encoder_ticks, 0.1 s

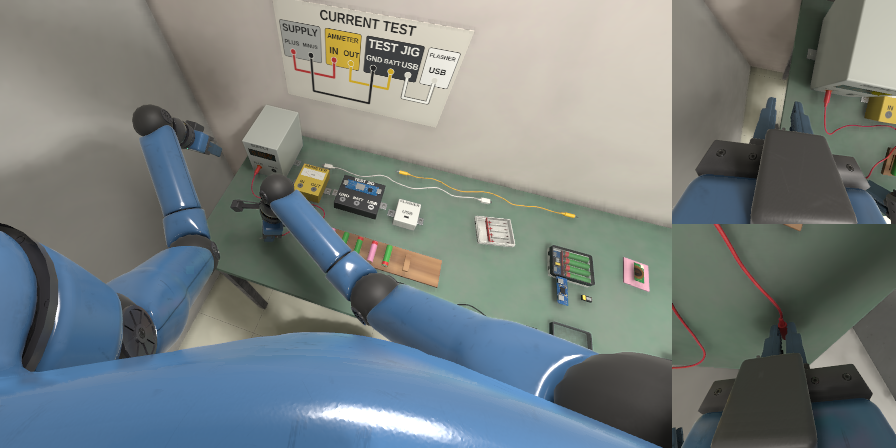R joints -47 31 66 13 -88 123, 432 244 41, -6 27 -96, -96 -26 -1, 11. L joints 29 30 83 19 -91 -36, 643 443 141, 47 -10 -88, -20 -98 1, 24. Torso joints 695. Base. Camera 95 8 782, 47 6 -88, 12 -99 0
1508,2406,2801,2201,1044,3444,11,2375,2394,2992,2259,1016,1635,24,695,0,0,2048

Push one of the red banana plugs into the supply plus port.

1508,2404,2768,2212,1081,3454,0,2377,2404,2976,2260,1021,1631,24,695,0,0,2048
